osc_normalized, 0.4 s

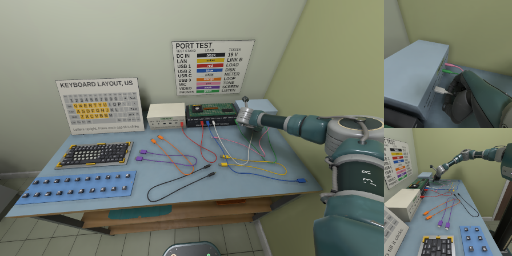R 664 -395 26, 50 -4 -87, -8 -100 0, 0, tips 18 39 105, 19 55 108, 6 43 74, -10 40 65, -22 39 59. Base. Head -4 45. Camera 135 -10 565, 70 -5 -71, -7 -100 0

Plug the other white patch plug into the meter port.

[0.013, -0.003, 0.047, 0.001, -0.013, 0.025, 1.00, 0.000, -0.001, 0.003, -0.003, -0.006, -0.001, 0.000, 0.000, 0.000, 0.000, 0.000, 0.000, 0.000, 0.000, 0.000, 0.000, 0.000, 0.000, 0.000, 0.000]
